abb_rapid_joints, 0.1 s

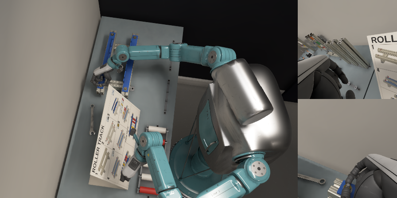R joints 31 38 -12 71 64 -50 13, 592 -359 858, 13 53 -84, 98 -22 1, 2, tips 17 35 105, 19 59 108, 7 44 64. L joints 102 27 -94 109 64 -109 122, 492 147 1050, 0 0 -100, -70 -71 0, 9, tips 18 -30 106, 18 -64 108, 6 -44 74. Torso joints 329. Base. Camera 510 421 2365, -10 -41 -91, -99 14 4
T_ROB_R: MoveAbsJ [31.0,38.3,-12.2,71.5,64.2,-50.0,13.1], vmax, fine, tool0;
T_ROB_R: g_MoveTo 1.7;
T_ROB_R: Set_thumb [16.9,34.8,105.0];
T_ROB_R: Set_index [18.8,58.6,107.6];
T_ROB_R: Set_middle [6.7,44.4,63.5];
T_ROB_L: MoveAbsJ [102.2,27.5,-93.8,109.1,64.0,-108.7,122.1], vmax, fine, tool0;
T_ROB_L: g_MoveTo 8.7;
T_ROB_L: Set_thumb [17.6,-30.2,106.1];
T_ROB_L: Set_index [17.6,-64.1,107.6];
T_ROB_L: Set_middle [6.4,-43.6,73.9];
Set_torso [328.8];
Set_base [0.0,0.0,0.0];

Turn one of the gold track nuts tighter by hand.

T_ROB_R: MoveAbsJ [28.7,38.8,-13.1,75.3,57.5,-47.2,24.3], vmax, fine, tool0;
T_ROB_R: g_MoveTo 0.4;
T_ROB_R: Set_thumb [19.8,51.3,96.3];
T_ROB_R: Set_index [21.5,43.4,98.0];
T_ROB_R: Set_middle [6.7,44.5,63.5];
T_ROB_L: MoveAbsJ [102.4,27.3,-93.7,108.9,64.2,-108.8,122.0], vmax, fine, tool0;
T_ROB_L: g_MoveTo 9.2;
T_ROB_L: Set_thumb [18.0,-29.8,106.0];
T_ROB_L: Set_index [17.2,-64.0,107.4];
T_ROB_L: Set_middle [6.4,-43.7,74.1];
Set_torso [327.1];
